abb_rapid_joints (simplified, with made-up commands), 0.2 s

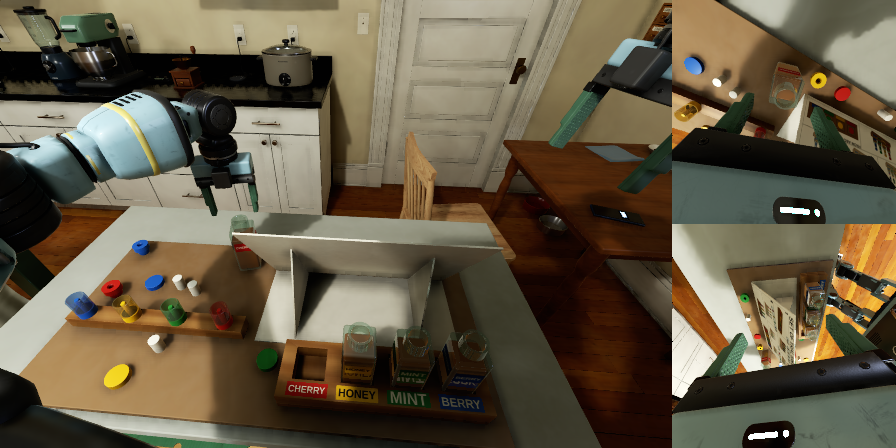R joints 135 29 -94 59 -61 104 -74, 570 -209 415, -9 24 -97, -94 -33 1, 110. L joints 111 43 -89 65 90 -93 46, 603 375 200, -2 0 -100, 42 -91 -1, 80. Torso joints 456. Base. Head 15 40. Camera 165 22 582, 74 20 -64, 26 -97 0
T_ROB_R: MoveAbsJ [134.6,29.0,-93.9,59.3,-60.6,104.1,-73.6], v10, fine, tool0;
T_ROB_R: g_MoveTo 110.0;
T_ROB_L: MoveAbsJ [111.2,43.3,-88.7,64.8,89.8,-92.9,46.2], v10, fine, tool0;
T_ROB_L: g_MoveTo 79.8;
Set_torso [456.1];
Set_base [0.0,0.0,0.0];
Set_head [15.0,39.9];

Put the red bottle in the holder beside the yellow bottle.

T_ROB_R: MoveAbsJ [134.8,29.0,-93.9,59.2,-60.6,104.2,-73.6], v10, fine, tool0;
T_ROB_L: MoveAbsJ [111.5,43.2,-91.2,64.8,90.9,-90.7,45.9], v80, fine, tool0;
Set_base [-0.1,0.1,0.0];
Set_head [14.8,40.0];
